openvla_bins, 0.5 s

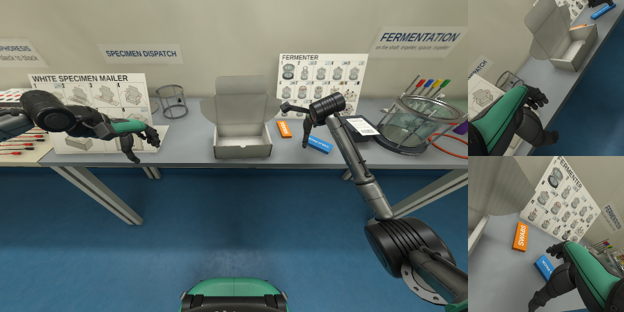R 283 -84 610, 12 63 77, 36 -75 55, 96, tips 15 -12 123, 21 105 124, 4 106 125, -13 107 122, -28 104 102. L -269 -15 480, 1 67 74, -42 67 -61, 60, tips 15 -9 124, 21 -84 125, 4 -85 126, -12 -85 122, -27 -84 111. Base. Head 0 40. Camera 1297, 0 -68 -73

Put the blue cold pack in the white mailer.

176 123 151 119 153 189 255 128 128 128 128 128 128 128 128 128 128 128 128 128 128 128 128 128 128 128 128 128 160 128 128 128 128 128 128 128 128 128 128 128 128 128 128 128 128 128 128 128 128
